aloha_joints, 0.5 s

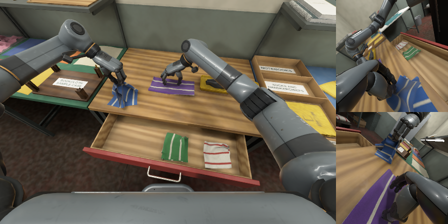R joints 61 26 -45 62 87 -70 -49, 672 -23 809, 1 3 -100, 13 99 3, 59, tips 17 9 124, 27 85 125, 6 84 124, -13 40 67. L joints 63 66 -64 67 -54 83 88, 578 236 897, 0 0 -100, 18 98 0, 0, tips 17 -43 121, 24 -58 124, 6 -54 123, -14 -42 56. Torso joints 561. Base. Head 0 55. Camera 122 0 1305, 57 0 -82, 0 -100 0
[1.101, 1.144, -1.117, 1.162, -0.943, 1.446, 1.544, 0.00, 0.017, -0.043, 0.121, 0.024, -0.058, 0.124, 0.006, -0.054, 0.123, -0.014, -0.042, 0.056, 1.071, 0.453, -0.778, 1.080, 1.511, -1.213, -0.857, 0.61, 0.017, 0.009, 0.124, 0.027, 0.085, 0.125, 0.006, 0.084, 0.124, -0.013, 0.040, 0.067, 0.561, 0.000, 0.000, 0.000, -0.001, 0.959]

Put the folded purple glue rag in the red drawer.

[1.102, 1.142, -1.118, 1.160, -0.943, 1.446, 1.544, 0.00, 0.019, -0.054, 0.117, 0.024, -0.049, 0.121, 0.006, -0.049, 0.120, -0.013, -0.042, 0.057, 1.071, 0.426, -0.782, 1.022, 1.509, -1.198, -0.897, 0.61, 0.017, 0.010, 0.123, 0.027, 0.084, 0.125, 0.006, 0.084, 0.124, -0.013, 0.040, 0.066, 0.561, 0.000, 0.000, 0.000, -0.001, 0.959]
